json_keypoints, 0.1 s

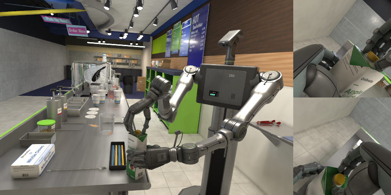R 792 -214 238, 0 0 -100, 85 -53 0, 40, tips 18 27 148, 25 85 149, 5 85 149, -14 86 145, -32 88 130. L 794 -208 138, -15 -96 -24, -99 16 0, 86, tips 18 -4 148, 25 -108 149, 5 -108 150, -15 -108 145, -32 -115 126. Camera 1430 272 559, -80 -56 -19, -58 81 6
{"right": {"points": [791.8, -213.5, 358.5, 766.3, -197.6, 238.4, 817.5, -229.7, 238.5], "thumb": [18.0, 26.6, 147.8], "index": [25.0, 84.7, 149.0], "middle": [5.1, 84.9, 148.9], "ring": [-14.5, 85.7, 145.0], "little": [-32.4, 87.6, 130.3]}, "left": {"points": [811.9, -93.0, 167.9, 741.4, -199.6, 138.3, 846.0, -216.2, 138.6], "thumb": [17.7, -3.9, 148.0], "index": [25.2, -107.5, 149.4], "middle": [4.9, -107.6, 149.6], "ring": [-15.0, -108.4, 145.1], "little": [-32.4, -115.1, 126.4]}}

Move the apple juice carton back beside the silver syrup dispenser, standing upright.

{"right": {"points": [792.9, -215.7, 369.8, 767.8, -199.0, 249.8, 818.0, -232.3, 249.8], "thumb": [17.5, 25.8, 147.9], "index": [25.0, 84.9, 149.1], "ring": [-14.4, 85.8, 145.0], "little": [-32.3, 87.8, 130.3]}, "left": {"points": [814.4, -78.7, 171.6, 735.5, -183.9, 142.0, 857.0, -203.3, 142.3], "thumb": [17.7, 5.3, 148.0], "index": [25.2, -116.7, 149.5], "middle": [4.9, -116.8, 149.6], "ring": [-15.0, -117.3, 145.1], "little": [-33.4, -122.1, 122.9]}}
